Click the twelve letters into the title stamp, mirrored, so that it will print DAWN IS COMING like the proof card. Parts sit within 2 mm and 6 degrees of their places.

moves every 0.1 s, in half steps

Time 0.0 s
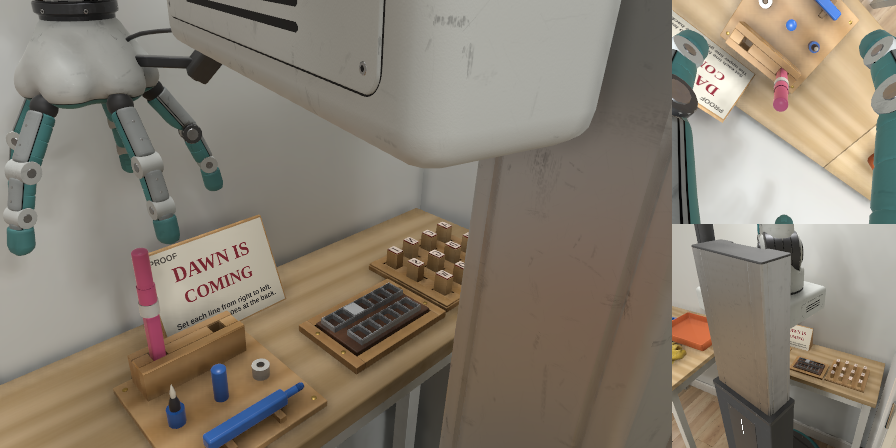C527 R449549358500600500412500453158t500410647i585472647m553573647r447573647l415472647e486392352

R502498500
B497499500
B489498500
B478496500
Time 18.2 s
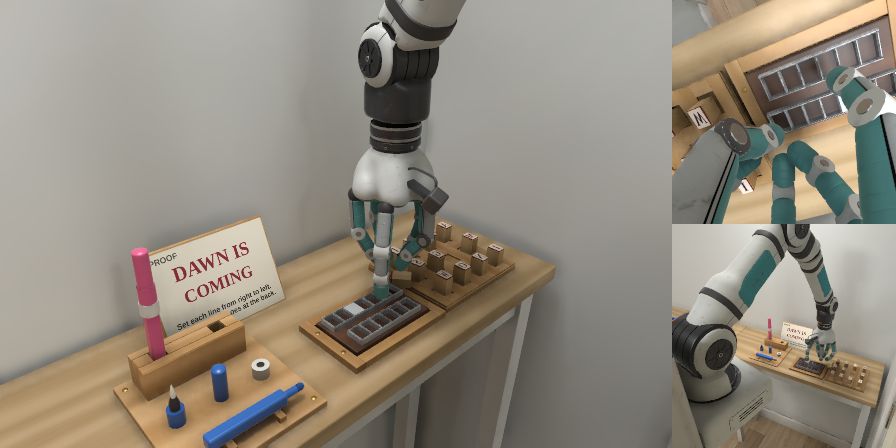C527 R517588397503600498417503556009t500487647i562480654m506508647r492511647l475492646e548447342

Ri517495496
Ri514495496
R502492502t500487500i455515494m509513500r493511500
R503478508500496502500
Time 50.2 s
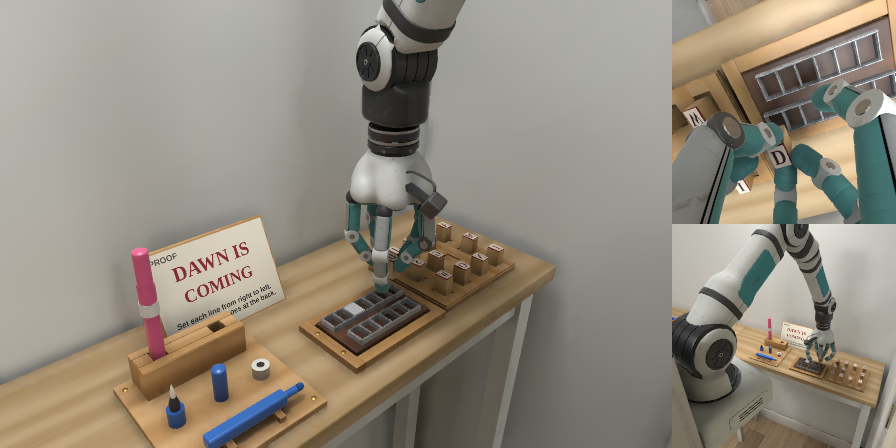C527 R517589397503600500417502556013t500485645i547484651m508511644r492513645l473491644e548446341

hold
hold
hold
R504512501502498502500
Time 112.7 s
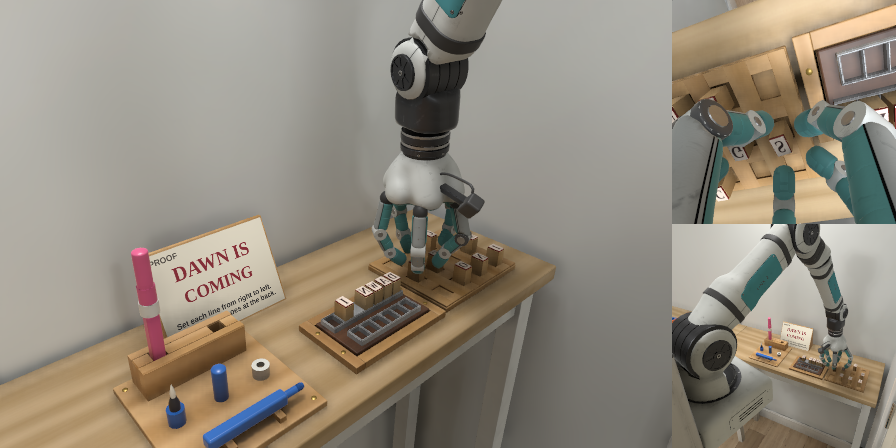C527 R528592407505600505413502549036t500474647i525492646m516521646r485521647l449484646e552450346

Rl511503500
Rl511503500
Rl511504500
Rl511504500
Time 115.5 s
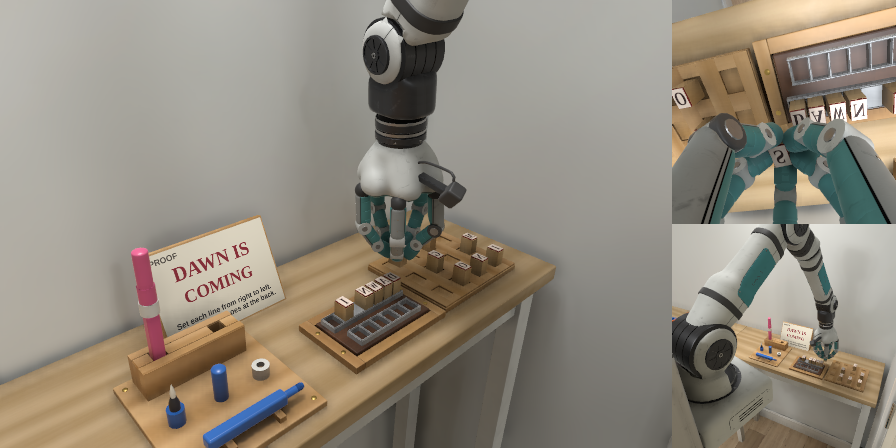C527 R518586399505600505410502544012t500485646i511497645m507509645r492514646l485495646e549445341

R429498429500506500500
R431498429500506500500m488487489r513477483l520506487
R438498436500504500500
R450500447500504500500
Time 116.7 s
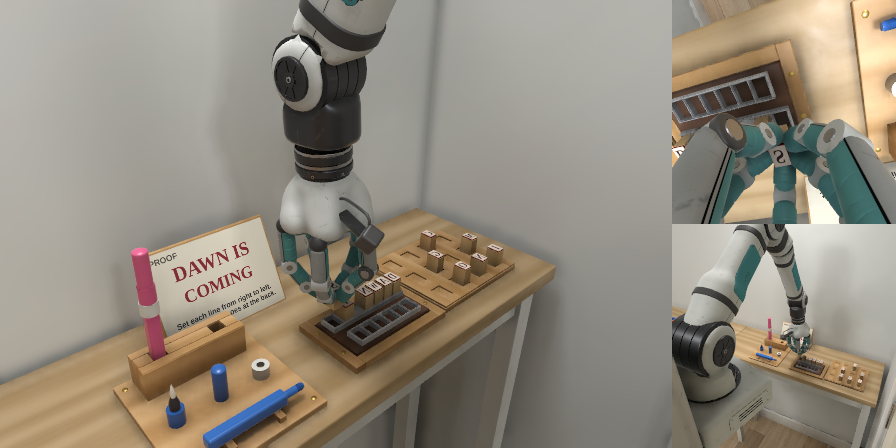C527 R498588379505600505413502549012t500485646i511497645m507509645r491513646l485495646e536444331

hold
Ri515495506l483495506
Ri517495506m497499499l483495506
Ri517494506m495498499l483494505
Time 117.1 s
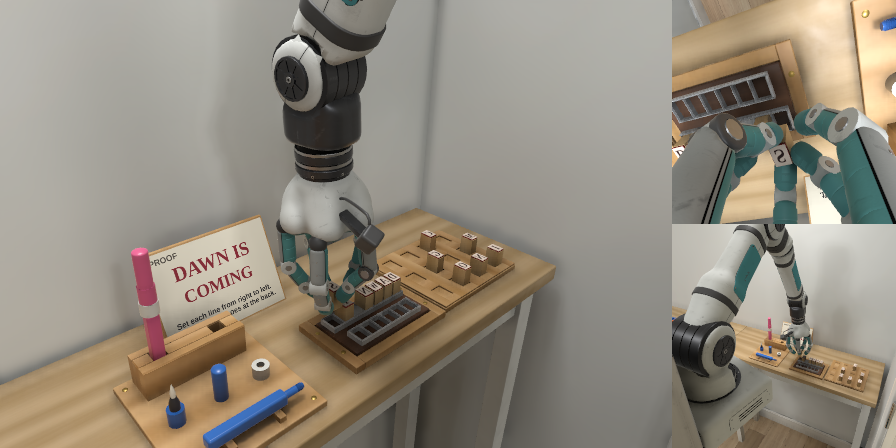C527 R498588380505600505413502549013t500485646i527492650m508510645r492514646l469490651e536444331

Ri518494504m494498498l482494503
Ri518494503m493497497l482494502
Ri518494502m492497496l482494501
Ri518494500m492496495l482494499
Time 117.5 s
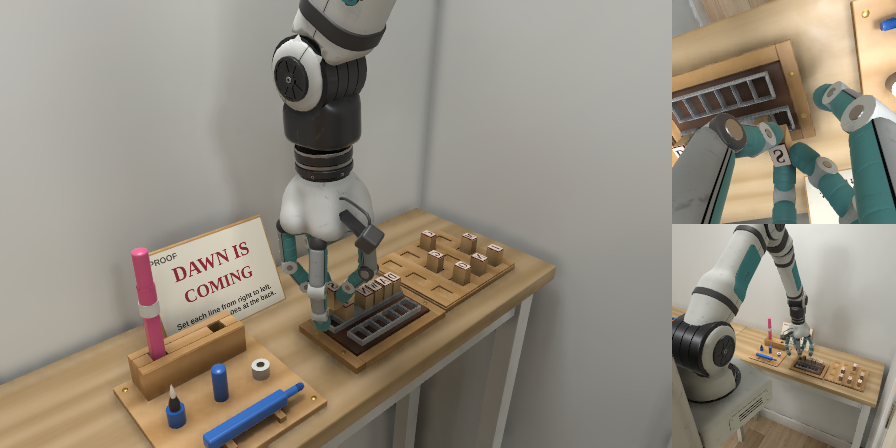C527 R498588380505600505413502549012t500485646i549485654m507509645r491513646l447483653e536444331

Ri519494499l482494498
Ri519494498l482494497
hold
Ri507497497m501500500l491497496
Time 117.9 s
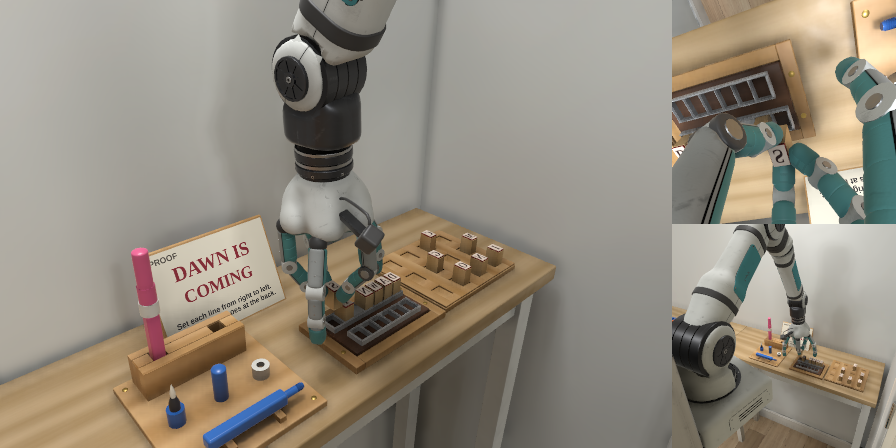C527 R498588380505600505413502549012t500485646i568478652m506509645r490513646l428477650e536444331

Ri518494495l482494494
Ri518494495m500499500l482494494
Ri518494494m498498499l483494493
Ri516495492m496498498l483494491
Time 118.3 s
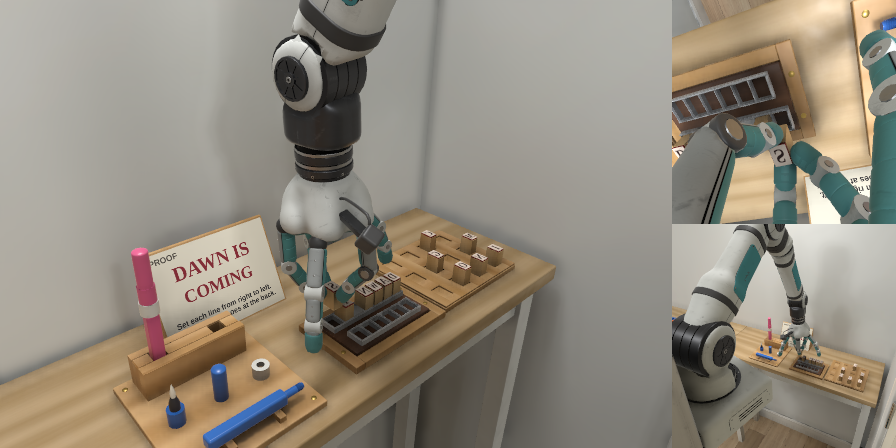C527 R498588380505600505413502549013t500485646i588472646m508509646r491513646l409470643e536444331

Ri513495492m495497497r511476482l484495490
Ri512496492m494497497l484495489
Ri512496491m493497496l488496490
Ri513496490m493496496
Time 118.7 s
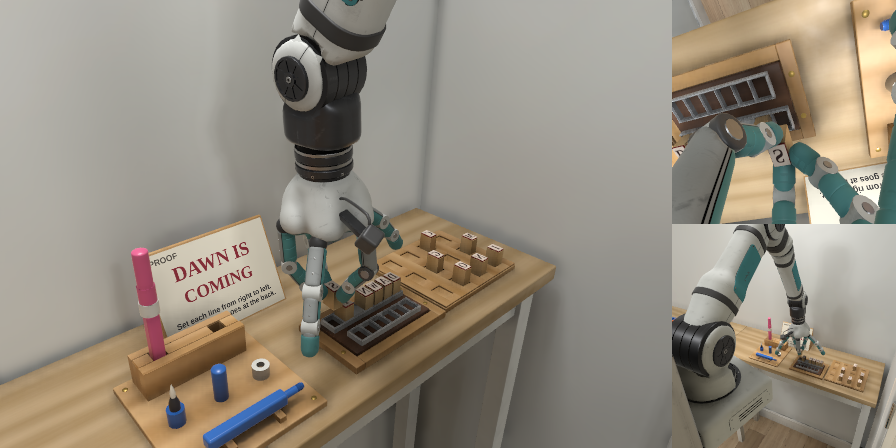C527 R498588380505600505413502549012t500485646i603466636m507509645r491513646l391464631e536444331

Ri510497492l496499497
hold
hold
R502512502500496498500
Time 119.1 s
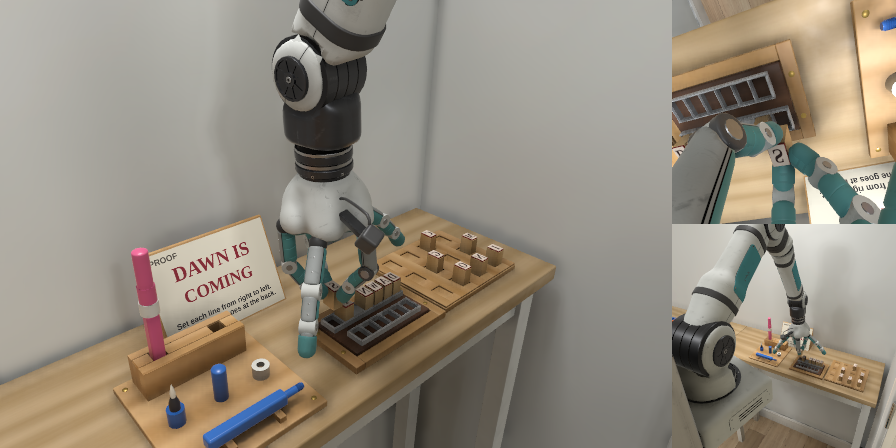C527 R498588380505600505413502549012t500484646i611464630m506509645r490513646l388464629e536444331

R505526503499492496500
R504526501499492496500
R502518500
R502510500500500500500
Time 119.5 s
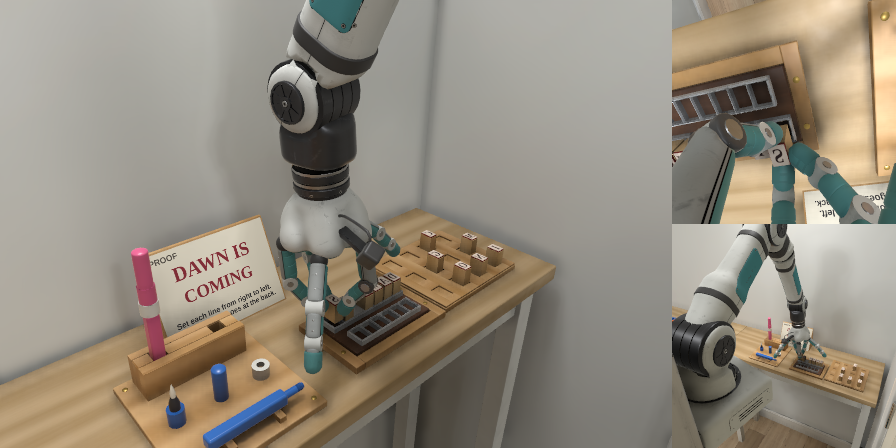C527 R498594380507600505411504545012t500484646i611464630m506509645r490513646l388464629e534448333

R504508497
R502504500
hold
hold
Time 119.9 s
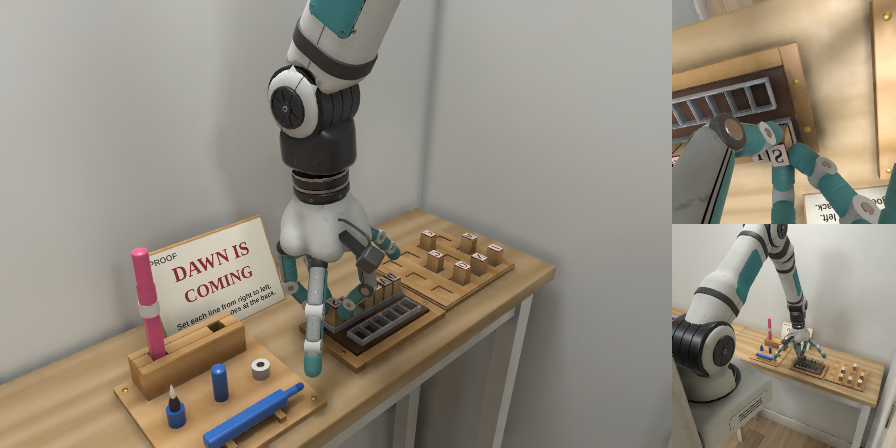C527 R498594380507600505411505545012t500484647i611464630m506509645r490512646l388464629e534449333

R502506500
R502512500
R502516500
R504518499
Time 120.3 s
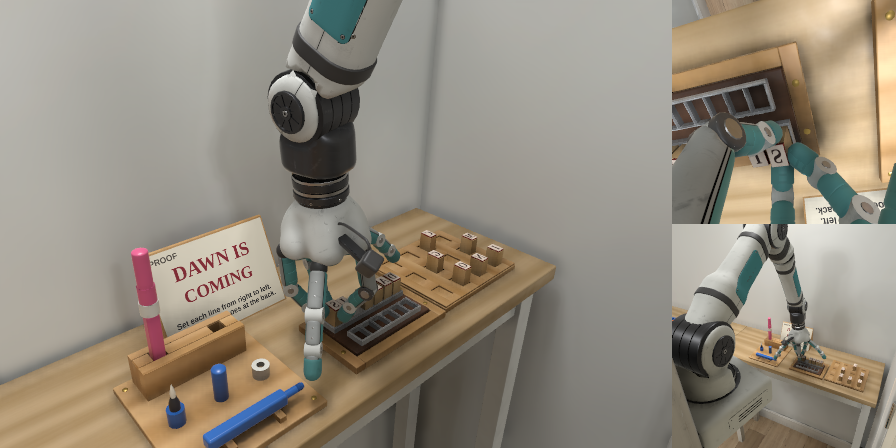C527 R498596380507600505411504545011t500484647i611464630m506508644r490511645l388464629e533450334

R504516499
hold
R504504497m501501501
R504498497m502503502
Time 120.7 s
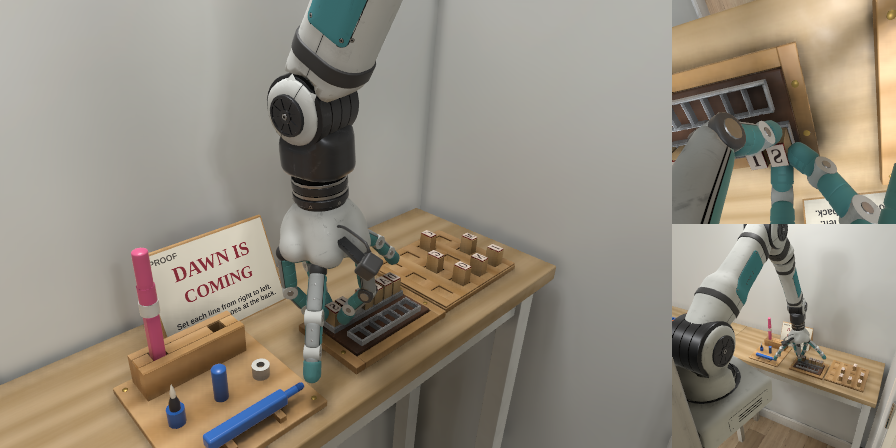C527 R498596380508600505411505545012t500484647i611464630m507508644r490511645l388464629e533450334

Rm502503502
Rm501503502
Rm499501500
Rm499499499
Rt500503497i497501503m505507501r503494495
Rt500490498i487504510m505507501r496506500
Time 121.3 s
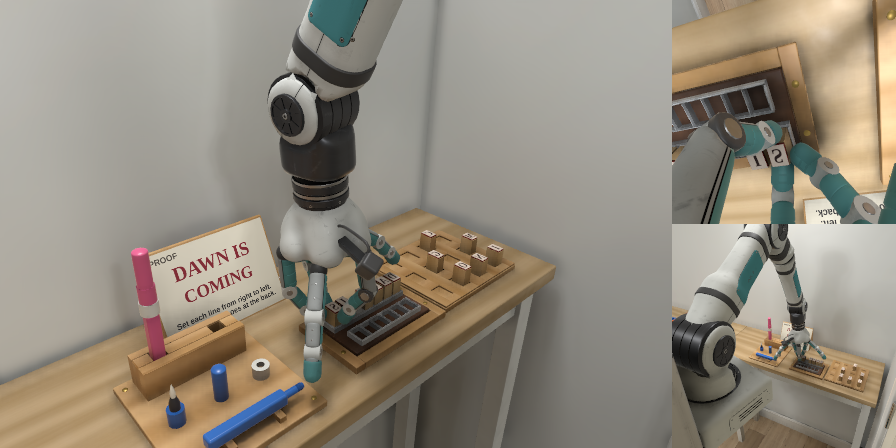C527 R498596380507600505411505545015t500483647i610464630m508512646r490512645l388464629e533450334

R504498499t500490498m505507501r495506500
Rt500489497r495506499
Rt500495501r498504501
Rt500501502m501500500r501500501
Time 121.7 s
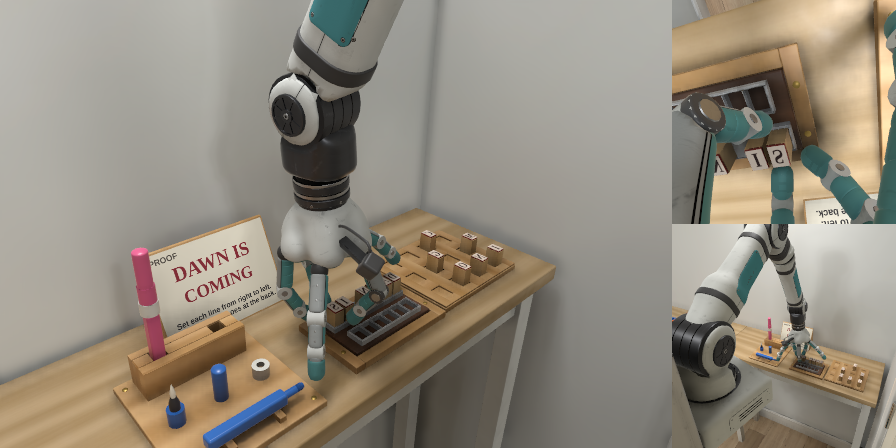C527 R498596380507600505411505545033t500472644i599468639m513518647r485518644l388464629e533450334

Rr502499502
Rt500503501r502498501
hold
Rr501499500
Rt500501500
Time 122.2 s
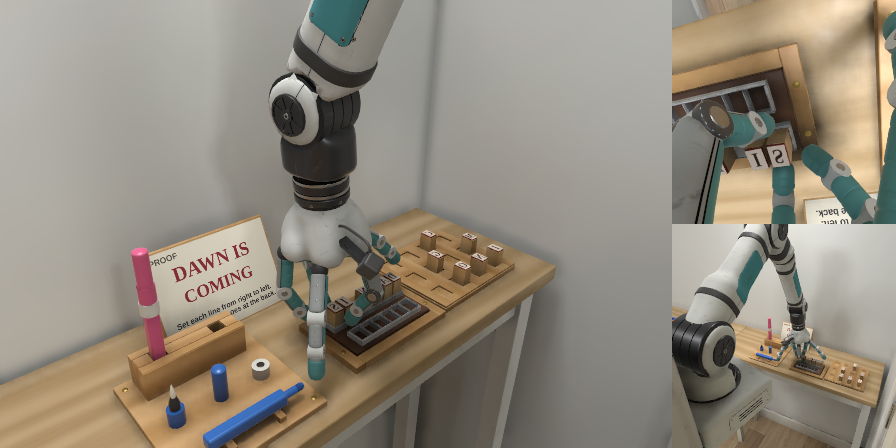C527 R498596380507600505411504545029t500475646i598468640m513518647r487517646l388464629e533450334

hold
hold
R502474500500500502500t500498500i484505507m502503500r497505500l529509517
R507450503501500504500i481506507l533511517
R526450527503502504500i481506505m502503500l530510513
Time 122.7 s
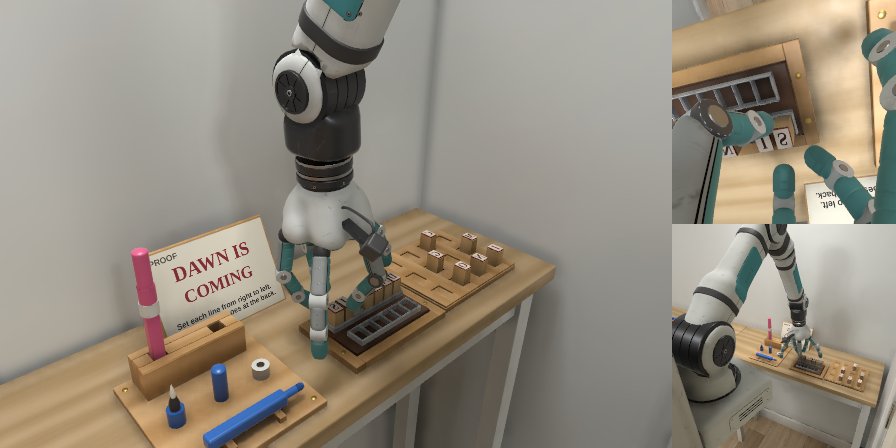C527 R499590381506600505411503545035t500474646i583473646m515520647r485520646l414472644e536446332

R546466554503502504500i486505501l519506504
R554482567501502504500i488504500l513504501
R554492567503502504500i489503500l511504500
R553498563503500504500i490503500l511503500
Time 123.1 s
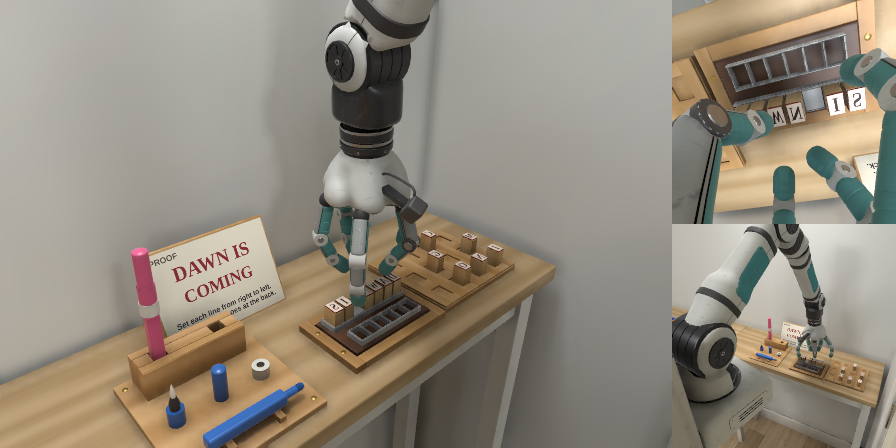C527 R510587395503600506412500547037t500474646i568478646m516521647r484521646l432478646e543444337

R553498563503500504500i490503500l511503500
R553498563503502504500i489504500l511503500
R553500563503502504500i489504500l511504500
R553500563503500504500i489504500l511504500
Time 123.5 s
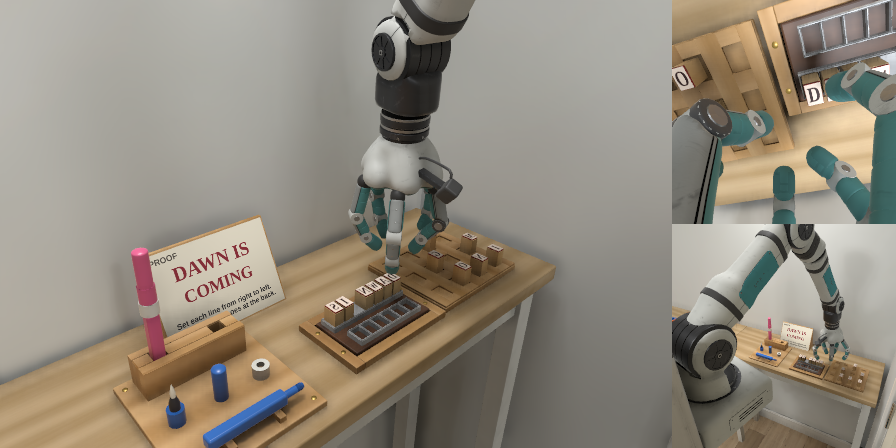C527 R521587409500600508412496547037t500474646i555482646m516521647r484521646l445482646e551447343

R553498563503500504500i489503500l511504500
R553498563503502504500i489503500l511504500
R553500561503502504500i489504500l511504500
R546504554505502503500i489504500l511503500
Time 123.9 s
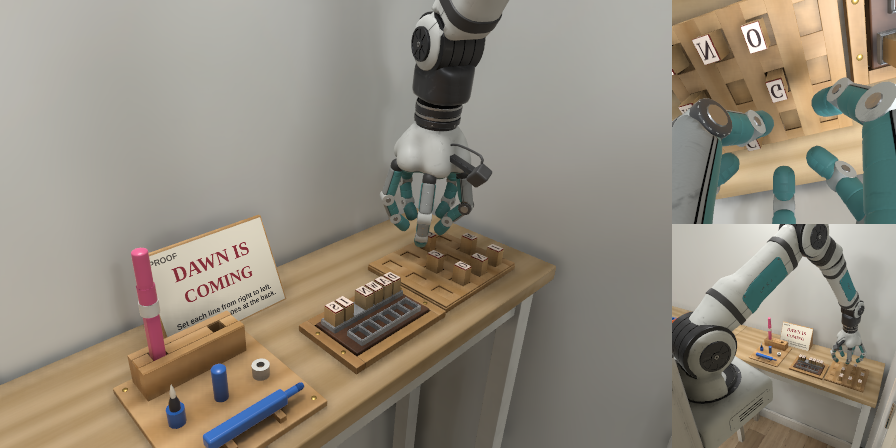C527 R533587423497600509413493548037t500474646i542486646m516521647r484521646l458487646e558451350

R539512545505500503500i489504500l511503500
R526520529503500504500i489503500l511503500
R514524514i489503500l511504500
R505514505502502502500t500503499i498501499m497497498r502497499l502501499
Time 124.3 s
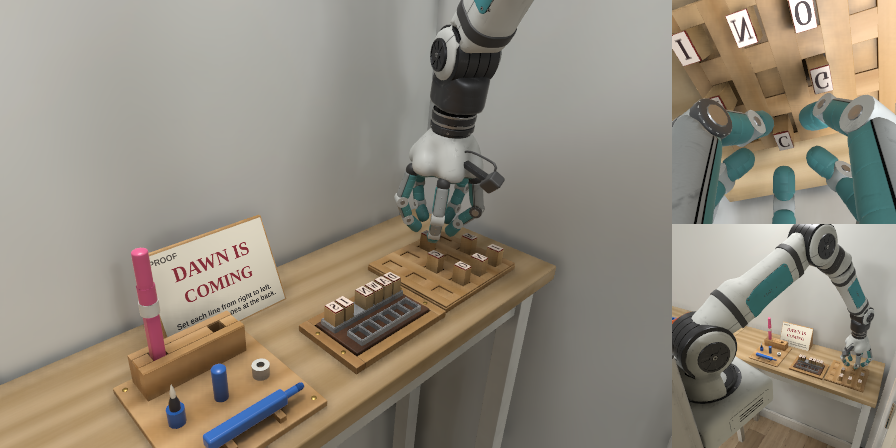C527 R537592429495599510413491548037t500474646i529490647m516521647r484521646l471490647e561456354

Rt500509497i492503496m492490495r508489495l508503496
R502498498t500499500i498501500m500501500r500500501l502501500
Rr498503502
Rt500495502i500500502l500500502
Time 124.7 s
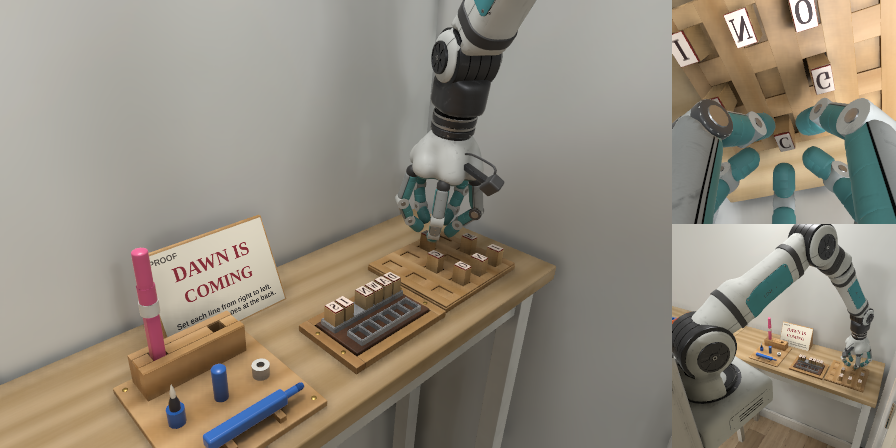C527 R537592429495599511413490549033t500474646i527491646m514520646r486519646l473491646e561457354

Ri498500501l502500501
hold
Rr499501500
hold
Rt500502500i499501500m500500501r501498500l502501500
R494504503t500505500i496502500m498497501r504495500l505502500
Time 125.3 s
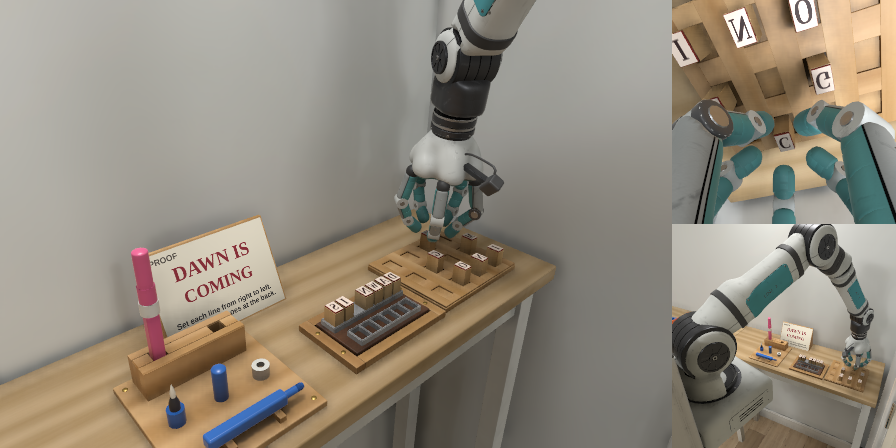C527 R537592429495599511413490549035t500475647i525492647m515521647r485520647l476492647e561457354

R489512506t500508500i492503500m496494500r506492500l508503500
R490520503t500510500i490503500m494491500r507491500l510503500
R498522500500498500500t500505500i494502500m497495500r504495500l506502500
R502514498t500505499i494502499m497495499r503496499l506502499
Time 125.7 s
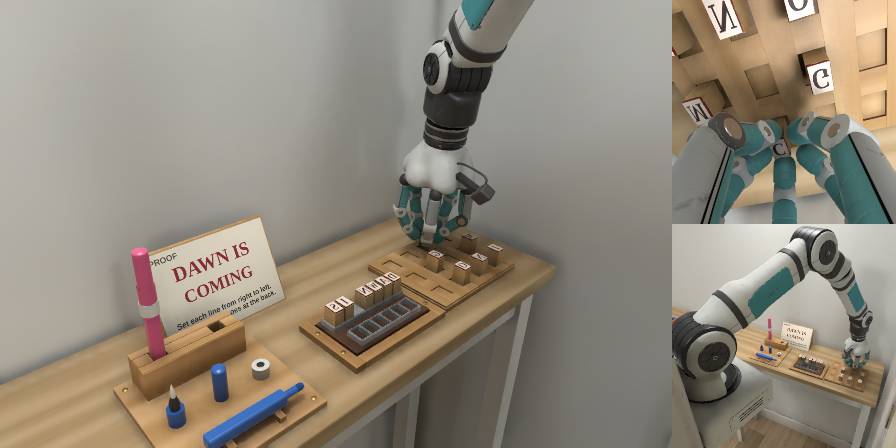C527 R535596430495599511413490548018t500483647i516495647m510514647r491514648l484495648e560460355

Rt500505498i494502497m496495497r504493496l507502497
Rt500515492i481506488m488484488r513480486l520507487
Rt500522485i473509478m483477478r518471474l530509476
Ri476507481m485480482r517471475l529509478
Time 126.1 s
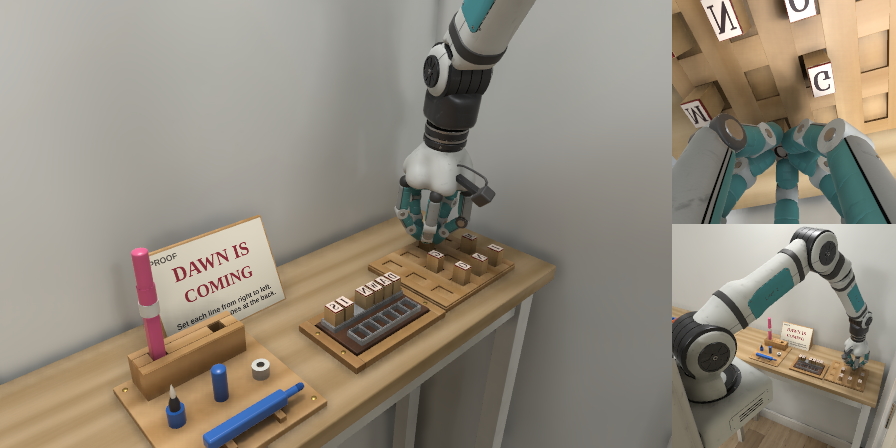C527 R535596430495599511413490548011t500485646i510497644m507509644r494514647l486496646e560461356

R502498498t500520487i479506485m486483485r515472477l527508480
R502488498t500521486i479506484m486482484r514471477l528508479
R502474498t500520487i480506486m486484485r513472478l526507481
R501460494t500515491i486504491m490489490r509476484l521505486
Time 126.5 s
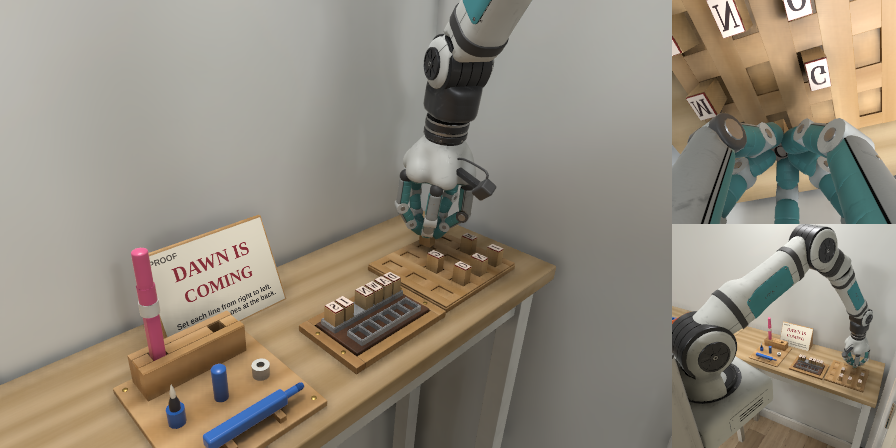C527 R535593430495599511413490548011t500485646i510497644m507508644r494514647l486496646e560459355

R498452486
R488460459
R480478428t500516490r509476483l521506486
R473490409
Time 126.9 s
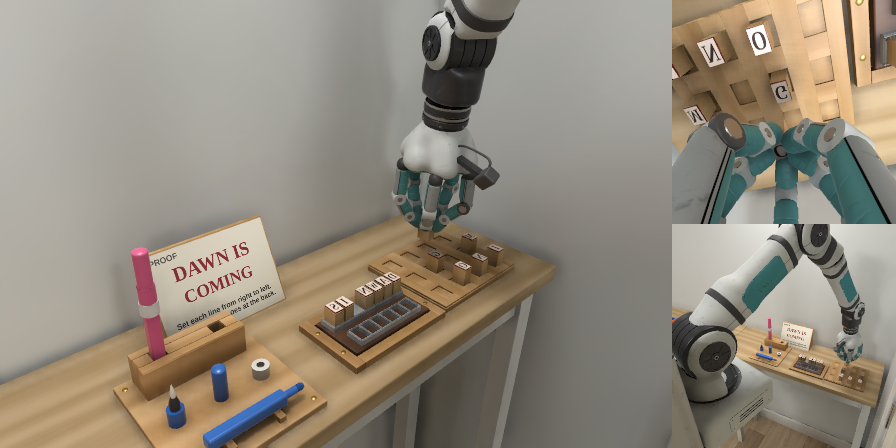C527 R532586419495599511413490548011t500484646i510497644m507508644r493513647l486496646e559449349

R470496401
R469498399t500517490m489487489r509475483
R472500403498500498500
R476500417
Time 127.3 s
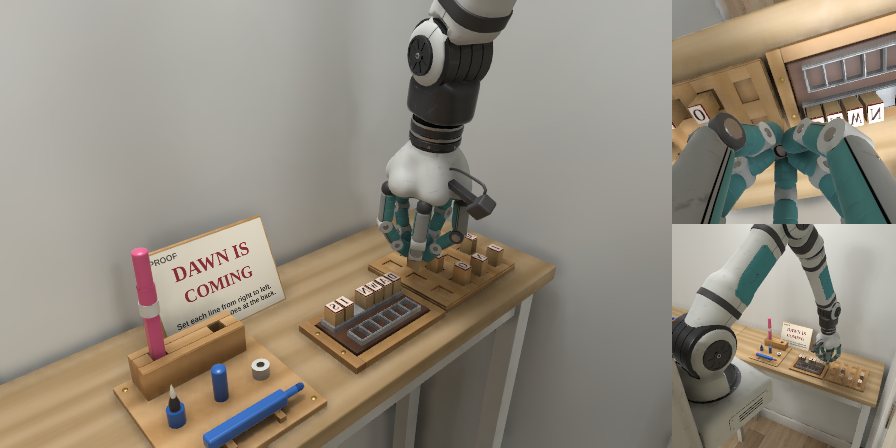C527 R525586398496599511413491548011t500484646i510497644m507508643r493513647l486495646e554441340

R480500432
R487504451500500500500
R491508467i487504491r508475483
R495506482
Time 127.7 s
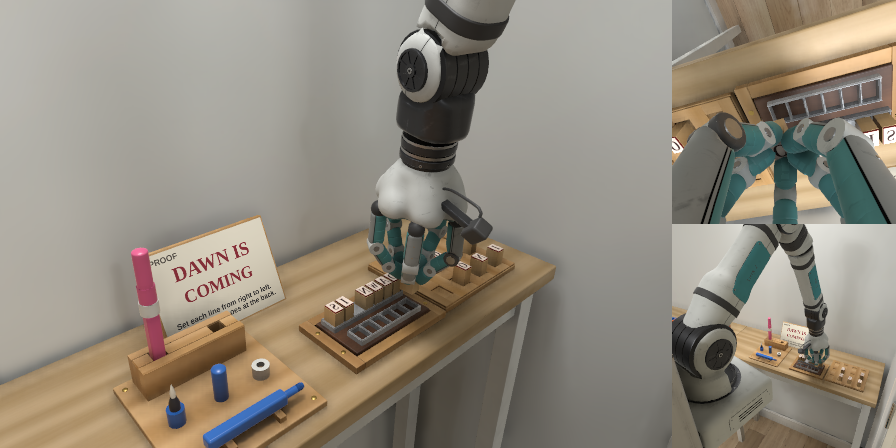C527 R522588388496599511413491548011t500484646i510497644m506508643r492512647l486495646e551438336

hold
Ri484505489m492488490r509478485
Rt500511493m498495496r516483485
Ri497500496m501500503r515486487l503502496
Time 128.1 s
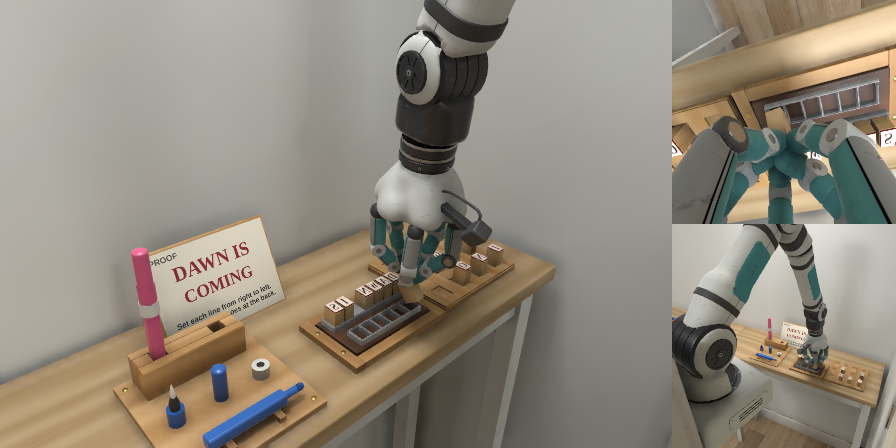C527 R522588388496599511413491548000t500490643i511499644m500501637r491507645l490495644e551438336

Ri507497500m503503505l493498500
Ri507497500l492498500
Ri516494507m503504505l492498500
Rt500509494i516494506m502505505l489497502
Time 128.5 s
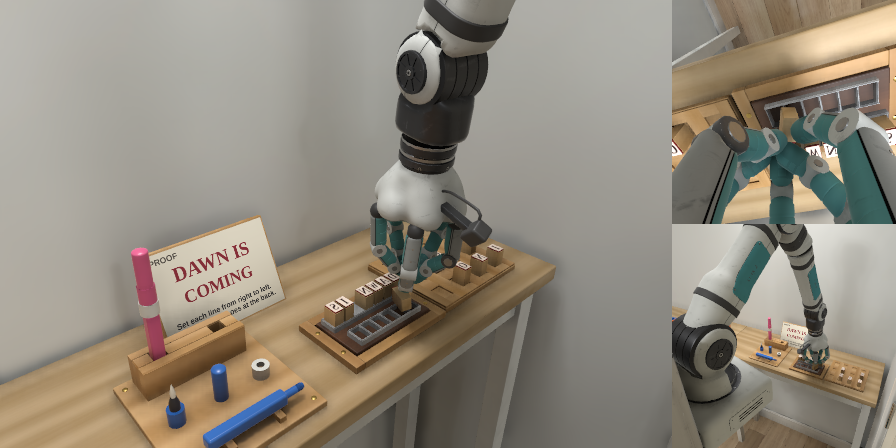C527 R522588388496599511413491548000t500490643i523494648m502500639r493506645l482493644e551438336

Ri517493505
Ri517493504m502506505l494499502
Ri518494503m502506505
Ri518494502l500500501
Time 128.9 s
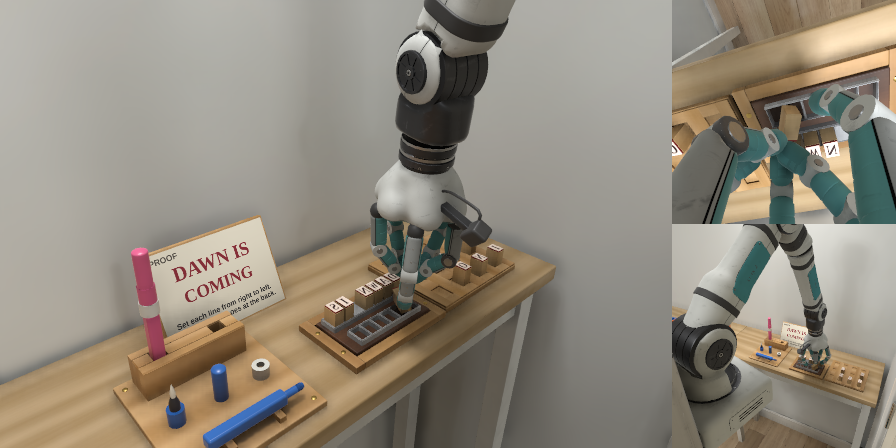C527 R522588388496599511413491548000t500490643i544486653m503500640r494506644l475492646e551438336

Ri518494500m502506505l500500501
Ri518494499
Ri518494498m502507505
Ri518494497m502507505
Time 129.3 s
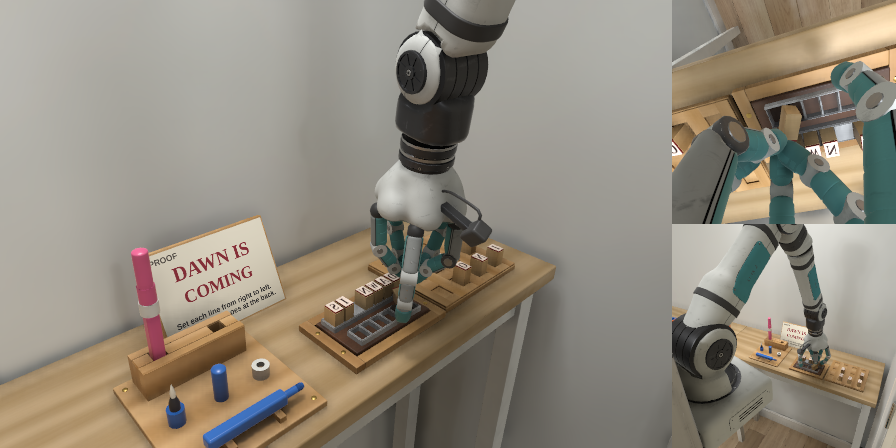C527 R522588388496599511413491548000t500490644i566479652m503500640r494505644l475492647e551438336

Rt500496500i507498496r501502500l491497500
Rt500488503i518494495m505511505r497508501l489497501
Ri518494494l483495504
Ri518494493m504509502r491515507l483494503
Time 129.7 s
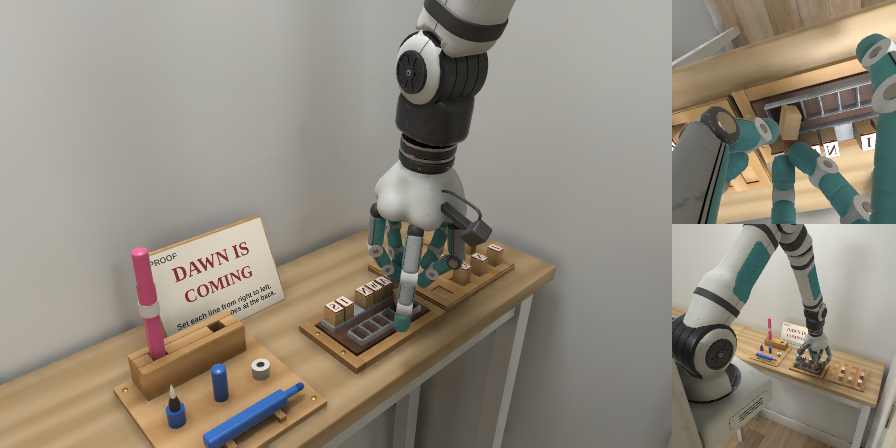C527 R522588388496599511413491548016t500479646i586472646m508510645r491512645l461487649e551438336

Rt500497501i517494491r490515507l482494502
Ri517495491r489515506l482494501
Ri516495490m501502501r489515504l482494500
Ri512496490r489515503l482494498
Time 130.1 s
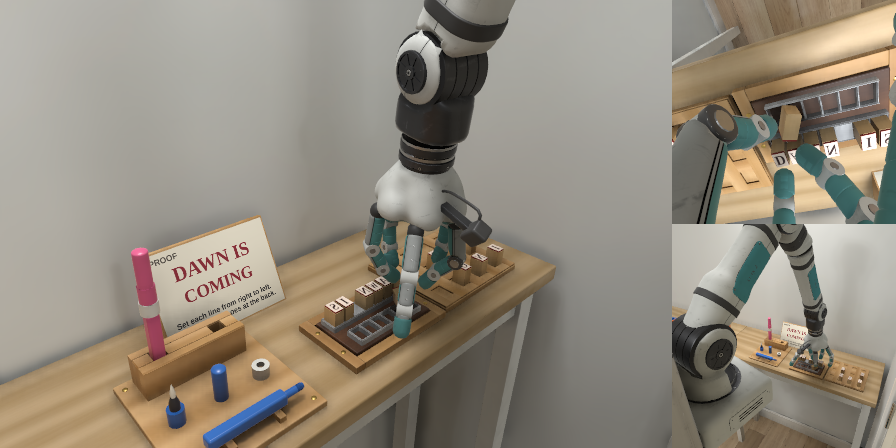C527 R522588388496599511413491548036t500478647i605466635m510514646r478531653l439480651e551438336

Ri508497492r489516502l482494497
Ri505498495r488516500l482494496
Rr488516499l482494495
Rr488516498l483494494
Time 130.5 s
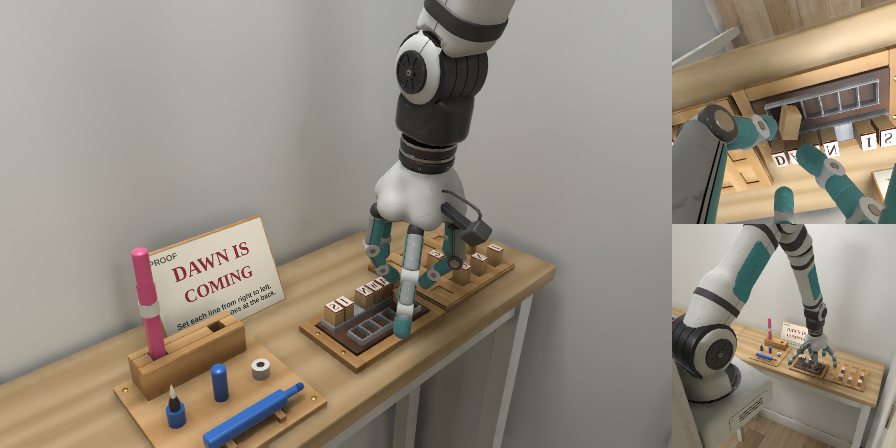C527 R522588388496599511413491548052t500478647i610464630m510515647r463550654l417473646e551438336

Rr489516497l483495492
Rr496506497l496499500
Rr491513495l488496493
Rr489515494l484495489
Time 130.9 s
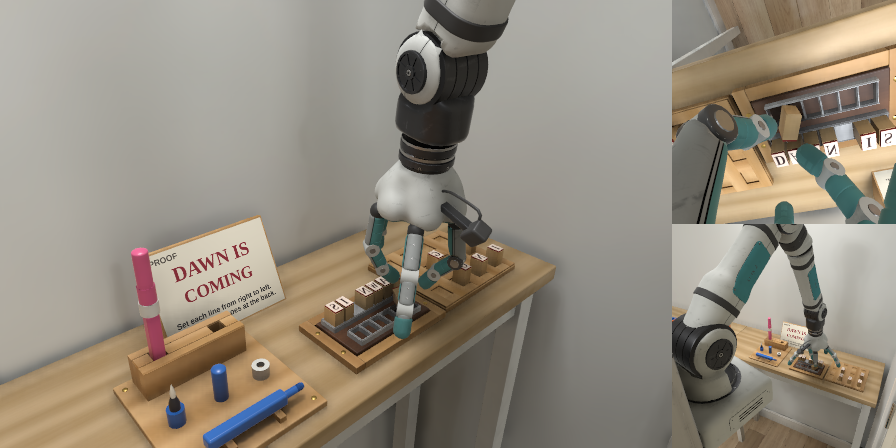C527 R522588388496599511413491548064t500478647i610464630m510515647r453565650l403468640e551438336

Rr489515494
Rr489514492l489496492
Rr491512492
Rr492511492l497499498
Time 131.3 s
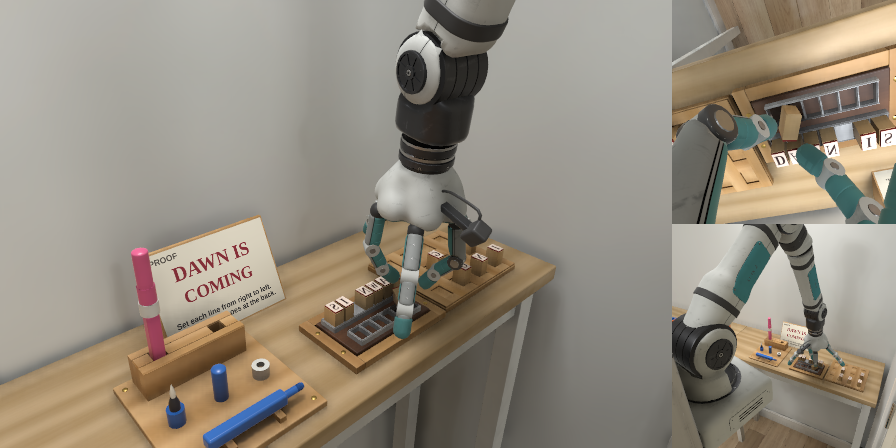C527 R522588388496599511413491548079t500478647i610464630m510515647r440582641l389464630e551438336

Rr493510492
Rr494509492
Rr494508492
Rr496506494
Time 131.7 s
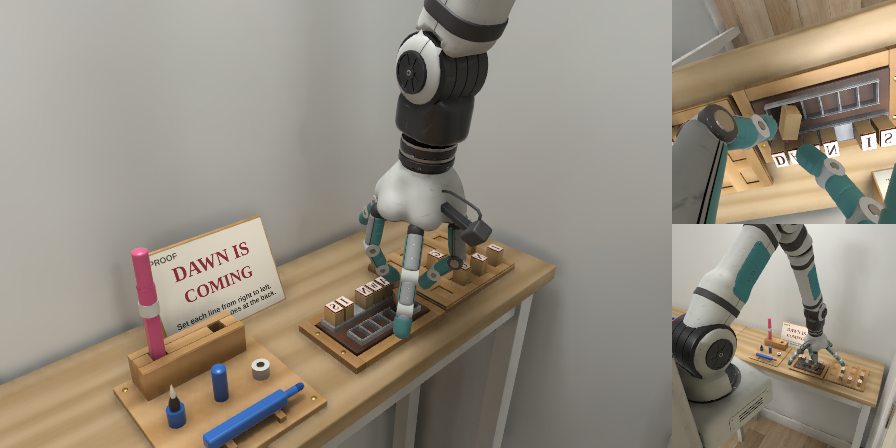C527 R522588388496599511413491548087t500478647i610464630m510515647r433593632l388464629e551438336

hold
hold
R500498502497488494500
R498500502492474489500
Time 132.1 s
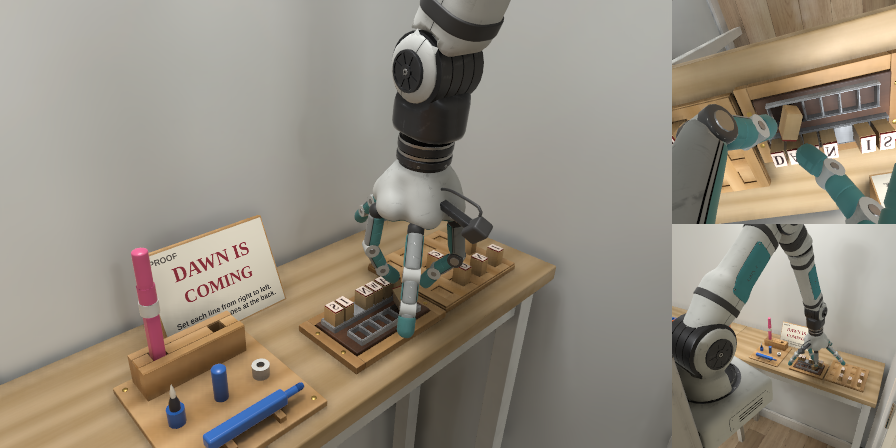C527 R521588388498600509410495542089t500478647i610464630m510515647r431595630l388464629e551439336

R496502503492470487500
R497502505492470487500
R497500505492470489500
R498500502492470489500
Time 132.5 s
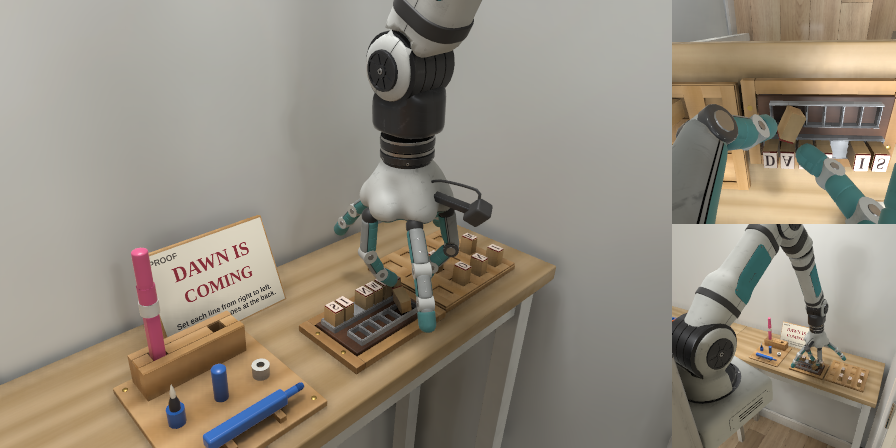C527 R521588389506600503402505520089t500478647i610464630m510515647r431595630l388464629e548442337

R498500502492470487500
R496500503492472487500
R498500500495482493500
hold
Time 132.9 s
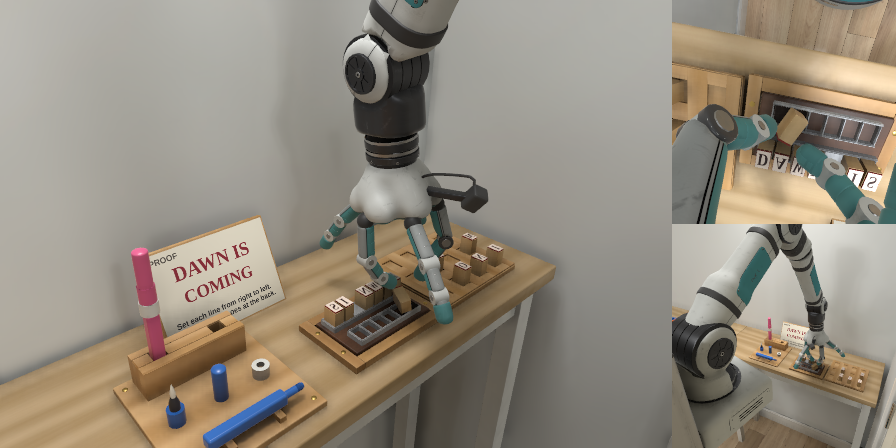C527 R520589390513599500401513503089t500478647i610464630m510515647r431595630l388464629e545445338

hold
R498512502
R494528503502500498500
R498530502
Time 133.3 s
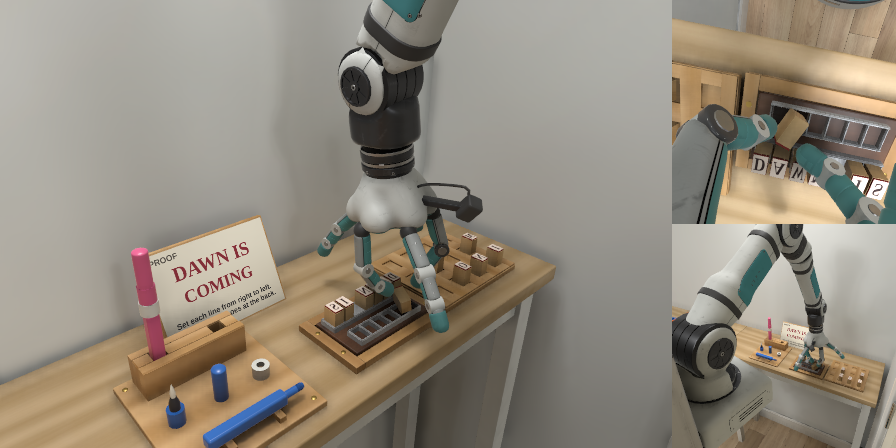C527 R519593390514599501401514503089t500478647i610464630m510515647r431595630l388464629e544447340

R502522502
R504514501
R504508499
hold
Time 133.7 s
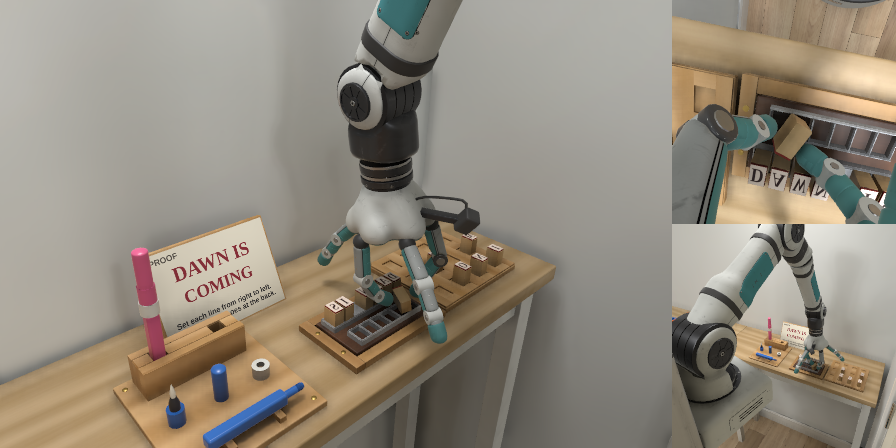C527 R519596390514599501401514503089t500478647i610464630m510515647r431595630l388464629e543450341

R502500500
hold
hold
Rt500508500m497495500
hold
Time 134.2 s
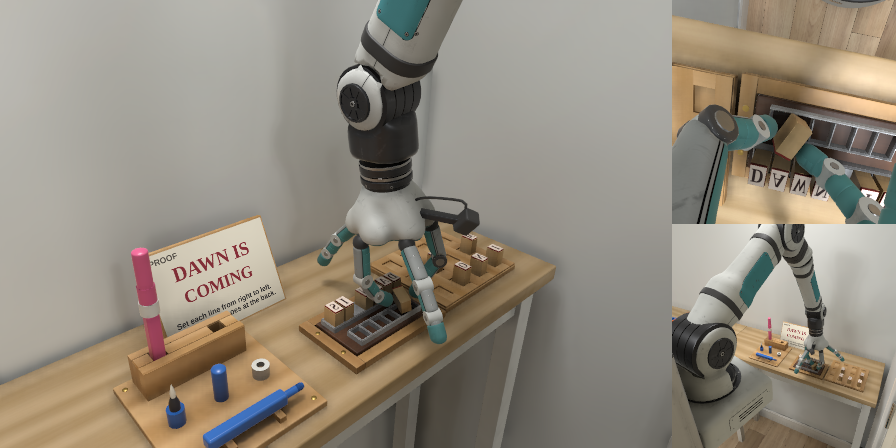C527 R519596391514599501401514503087t500479647i610464630m510514647r431595630l388464629e543450341

hold
hold
Rt500503499m498497499
Rt500504499m497496499
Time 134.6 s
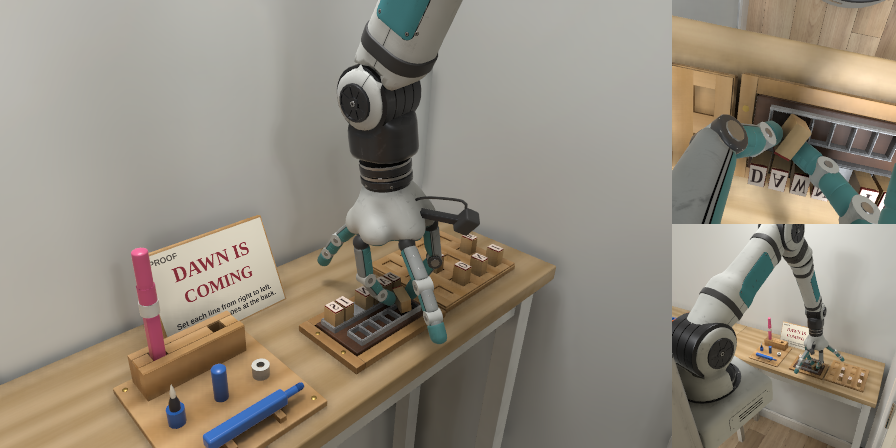C527 R519596391514599501401514503081t500485647i610464630m508511647r431595630l388464629e543450341

Rt500505498m496495498
Rt500505497m496494497
Rt500506497m497494496
Rt500506497m498494496
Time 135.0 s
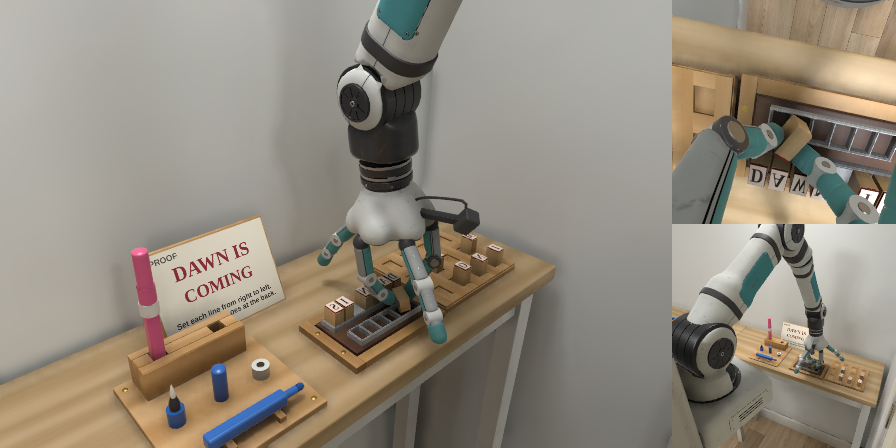C527 R519596391514599501401514503080t500486647i610464630m507511648r431595630l388464629e543450341

hold
hold
R504494497
R504488497
